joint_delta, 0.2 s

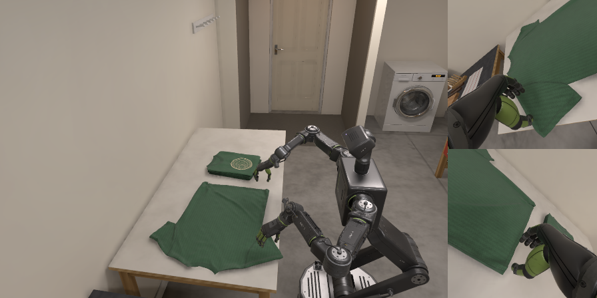R joints 103 59 -102 114 -119 67 -115, 513 -242 97, 2 -1 -100, 100 -4 2, 51, tips 15 14 124, 22 80 125, 4 80 125, -13 80 122, -28 83 109. L joints 91 66 -87 129 55 -83 77, 446 259 95, 2 1 -100, -98 -22 -2, 55, tips 15 -13 124, 21 -83 126, 4 -83 125, -12 -82 122, -28 -84 109. Torso joints 315. Base. Camera 401 1320 1201, 19 -85 -49, -98 -18 -6

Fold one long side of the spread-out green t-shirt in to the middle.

R479501493524464498540501t500500500i500500500m500499500r500500500l500500500 L474485487538458445606498t500496500i500502499m500501500r500500500l500501500
